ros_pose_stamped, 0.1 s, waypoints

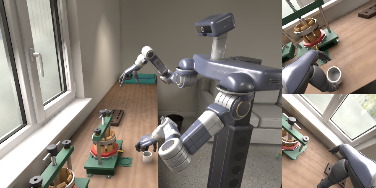R 393 -379 401, 1 0 -100, 99 -17 1, 96, tips 15 -12 123, 23 104 125, 6 106 126, -10 41 66, -21 39 59. L 338 -115 80, -8 -24 -97, -95 32 0, 72, tips 15 -3 124, 24 -90 125, 6 -90 125, -10 -41 66, -21 -39 60. Base. Camera 576 818 735, -20 -93 -31, -98 21 1
right_pose: {position: {x: 0.3930, y: -0.3794, z: 0.4015}, orientation: {x: 0.765, y: 0.644, z: 0.002, w: 0.002}}
right_gripper: {position: 0.0960}
right_thumb: {thumb_x: 0.0152, thumb_y: -0.0120, thumb_z: 0.1231}
right_index: {index_x: 0.0234, index_y: 0.1044, index_z: 0.1248}
right_middle: {middle_x: 0.0064, middle_y: 0.1062, middle_z: 0.1256}
right_ring: {ring_x: -0.0098, ring_y: 0.0406, ring_z: 0.0659}
right_little: {little_x: -0.0210, little_y: 0.0393, little_z: 0.0594}
left_pose: {position: {x: 0.3378, y: -0.1149, z: 0.0798}, orientation: {x: 0.578, y: -0.806, z: 0.077, w: 0.104}}
left_gripper: {position: 0.0722}
left_thumb: {thumb_x: 0.0151, thumb_y: -0.0031, thumb_z: 0.1244}
left_index: {index_x: 0.0239, index_y: -0.0903, index_z: 0.1254}
left_middle: {middle_x: 0.0061, middle_y: -0.0904, middle_z: 0.1252}
left_ring: {ring_x: -0.0098, ring_y: -0.0406, ring_z: 0.0658}
left_little: {little_x: -0.0211, little_y: -0.0390, little_z: 0.0595}
base: {forward: 0.0000, left: 0.0000, turn_left: 0.000}

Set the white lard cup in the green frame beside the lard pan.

right_pose: {position: {x: 0.3929, y: -0.3798, z: 0.4014}, orientation: {x: 0.765, y: 0.643, z: 0.002, w: 0.002}}
right_thumb: {thumb_x: 0.0158, thumb_y: -0.0117, thumb_z: 0.1233}
right_index: {index_x: 0.0234, index_y: 0.1063, index_z: 0.1250}
right_middle: {middle_x: 0.0063, middle_y: 0.1066, middle_z: 0.1257}
right_little: {little_x: -0.0208, little_y: 0.0393, little_z: 0.0595}
left_pose: {position: {x: 0.3365, y: -0.1153, z: 0.0693}, orientation: {x: 0.579, y: -0.805, z: 0.074, w: 0.101}}
left_gripper: {position: 0.0725}
left_thumb: {thumb_x: 0.0152, thumb_y: -0.0030, thumb_z: 0.1242}
left_index: {index_x: 0.0239, index_y: -0.0905, index_z: 0.1254}
left_middle: {middle_x: 0.0061, middle_y: -0.0906, middle_z: 0.1252}
left_ring: {ring_x: -0.0098, ring_y: -0.0407, ring_z: 0.0659}
left_little: {little_x: -0.0208, little_y: -0.0389, little_z: 0.0595}
base: {forward: 0.0004, left: 0.0000, turn_left: 0.001}
